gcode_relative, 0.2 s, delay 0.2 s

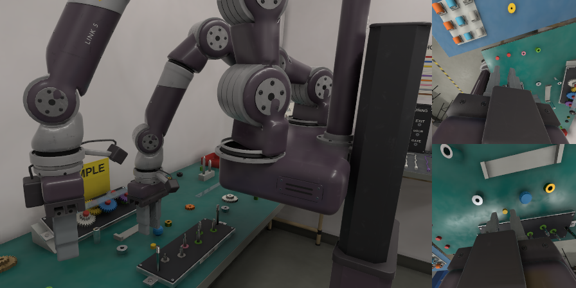R 326 180 58, 0 0 -100, 0 -100 0, 27. L 237 454 176, 0 0 -100, 89 -45 0, 20. Base. Camera -172 703 450, 50 -83 -24, -85 -52 4

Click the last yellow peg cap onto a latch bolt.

T1 G91 G1 X-3.4 Y-0.3 Z-16.3
